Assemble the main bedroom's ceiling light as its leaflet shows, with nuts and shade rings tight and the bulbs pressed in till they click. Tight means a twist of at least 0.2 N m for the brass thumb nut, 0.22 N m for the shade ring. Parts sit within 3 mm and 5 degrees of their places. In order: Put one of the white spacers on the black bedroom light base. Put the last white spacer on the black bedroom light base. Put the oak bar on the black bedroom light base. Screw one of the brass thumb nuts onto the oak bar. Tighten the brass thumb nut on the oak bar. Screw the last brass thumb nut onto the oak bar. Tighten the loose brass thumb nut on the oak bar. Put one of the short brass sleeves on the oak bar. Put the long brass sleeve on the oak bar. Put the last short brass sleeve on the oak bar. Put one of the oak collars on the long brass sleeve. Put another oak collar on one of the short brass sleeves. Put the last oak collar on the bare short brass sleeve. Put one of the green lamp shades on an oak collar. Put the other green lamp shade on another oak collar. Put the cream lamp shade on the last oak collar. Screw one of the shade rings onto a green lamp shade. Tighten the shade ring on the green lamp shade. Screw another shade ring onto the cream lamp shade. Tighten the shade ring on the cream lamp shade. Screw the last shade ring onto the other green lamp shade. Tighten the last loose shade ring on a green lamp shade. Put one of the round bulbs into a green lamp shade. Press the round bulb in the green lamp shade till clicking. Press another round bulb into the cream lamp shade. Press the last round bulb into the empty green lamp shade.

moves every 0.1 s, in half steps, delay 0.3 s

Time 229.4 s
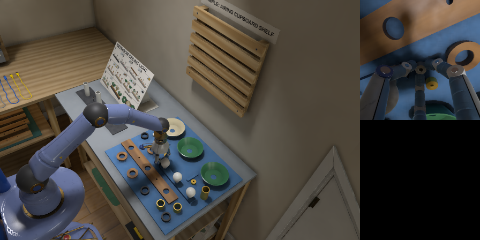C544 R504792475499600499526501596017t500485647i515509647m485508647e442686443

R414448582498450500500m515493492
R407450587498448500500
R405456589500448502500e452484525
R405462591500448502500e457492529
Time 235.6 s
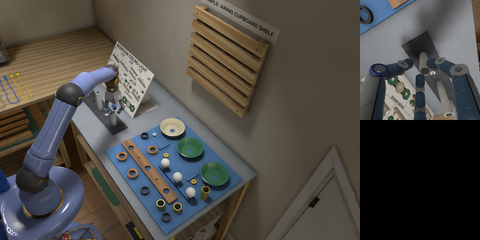C544 R442763529500600500405500531027t500478647i519511646m482511647e416677457

R578516396
R576520398498502500500
R576524398
R573530401498502498500
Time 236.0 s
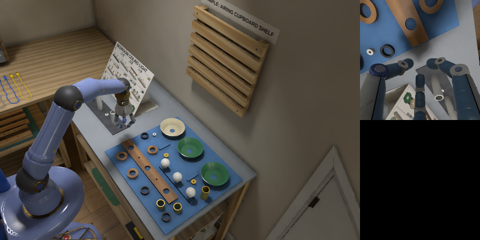C544 R458765507500600500405500532027t500478647i519511646m482511647e420669444

R568536408
R558540422500502500500
R541542445
R524540467
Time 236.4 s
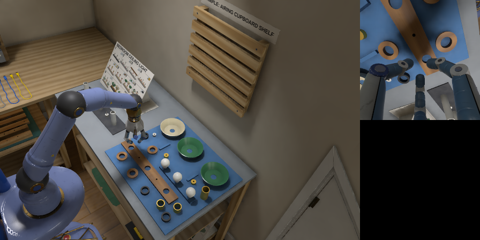C544 R472770488500600499406500533027t500478647i519511646m482511647e425667435

R510524486
R503508495
hold
hold
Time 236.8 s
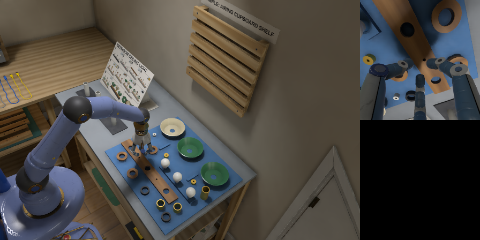C544 R481779475499600499406499534027t500478647i519511646m482511647e431669431

hold
B504503500
B512509500
B521516500
B528522500
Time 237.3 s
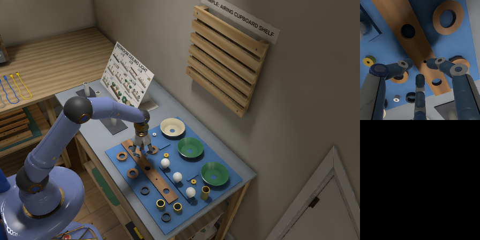C544 R481780475499600499406500534027t500478647i519511646m482511647e432670431

B534526500
B539530500
B541531501
B540531501
